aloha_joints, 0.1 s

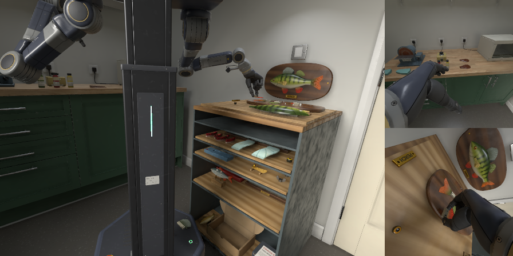R joints 11 62 90 113 -41 -66 -66, 171 -605 933, -31 -13 -94, 41 -91 -1, 12, tips 15 29 124, 15 66 126, 6 45 63, -10 42 57, -22 41 52. L joints 82 54 -34 135 61 -98 62, 400 319 1161, 51 -39 -76, -77 -61 -21, 96, tips 15 12 123, 21 -106 124, 4 -106 125, -13 -107 122, -28 -104 102. Torso joints 591. Base. Camera -756 44 1010, 92 -29 -26, -28 -96 4
[1.424, 0.935, -0.586, 2.358, 1.072, -1.711, 1.079, 1.00, 0.015, 0.012, 0.123, 0.021, -0.106, 0.124, 0.004, -0.106, 0.125, -0.013, -0.107, 0.122, -0.028, -0.104, 0.102, 0.192, 1.083, 1.578, 1.978, -0.720, -1.149, -1.151, 0.12, 0.015, 0.029, 0.124, 0.015, 0.066, 0.126, 0.006, 0.045, 0.063, -0.010, 0.042, 0.057, -0.022, 0.041, 0.052, 0.591, 0.000, 0.000, 0.000]

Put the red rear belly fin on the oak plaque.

[1.423, 0.938, -0.585, 2.358, 1.072, -1.712, 1.081, 1.00, 0.015, 0.012, 0.123, 0.021, -0.106, 0.124, 0.004, -0.106, 0.125, -0.013, -0.107, 0.122, -0.028, -0.104, 0.102, 0.441, 1.045, 1.503, 1.885, -0.469, -1.391, -1.550, 0.00, 0.016, 0.043, 0.120, 0.017, 0.052, 0.122, 0.006, 0.045, 0.062, -0.011, 0.043, 0.056, -0.021, 0.041, 0.052, 0.590, 0.000, 0.000, 0.000]
